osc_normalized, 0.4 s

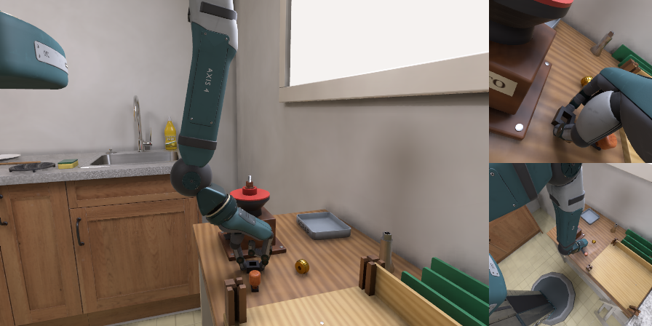R 481 -55 865, 4 12 -99, 94 -35 0, 12, tips 15 28 124, 15 65 126, 6 45 63. Base. Camera 271 -562 1189, 35 92 -19, 93 -36 -1

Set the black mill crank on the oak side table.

[0.000, 0.000, 0.000, 0.000, 0.000, 0.000, 0.27, -0.007, -0.119, 0.001, 0.004, 0.130, 0.002, 0.000, -0.007, 0.038, 0.000, 0.000, 0.000]
